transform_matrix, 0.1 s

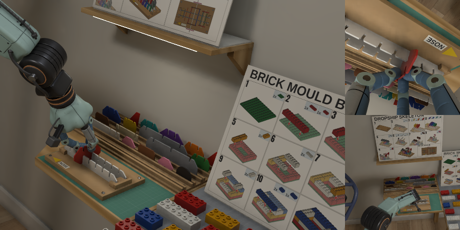R 483 18 817, 41 26 -88, -48 88 4, 3, tips 0 -11 146, 6 6 146, -7 6 146. Base. Camera 338 -958 1322, 31 87 -39, 95 -29 10
matrix: -0.779 -0.477 0.406 0.483 -0.403 0.878 0.258 0.018 -0.480 0.038 -0.877 0.817; gripper: 0.003; thumb: 0.000 -0.011 0.146; index: 0.006 0.006 0.146; middle: -0.007 0.006 0.146
base: 0.000 0.000 0.000

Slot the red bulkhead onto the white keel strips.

matrix: -0.780 -0.477 0.405 0.483 -0.402 0.878 0.259 0.019 -0.479 0.039 -0.877 0.824; gripper: 0.015; thumb: 0.000 -0.017 0.146; index: 0.013 0.009 0.145; middle: -0.013 0.008 0.145
